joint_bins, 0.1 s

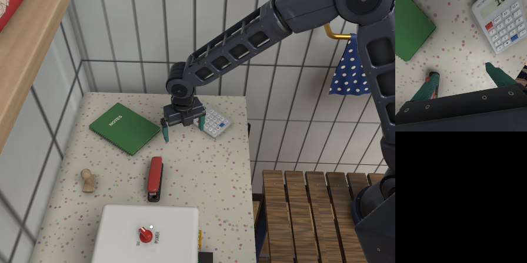R joints -54 28 22 109 -14 46 57, 357 548 89, 0 0 -100, 43 -90 0, 110. Camera -451 480 1042, 65 2 -76, 4 -100 1

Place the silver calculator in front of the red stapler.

137 129 130 130 126 126 109 255
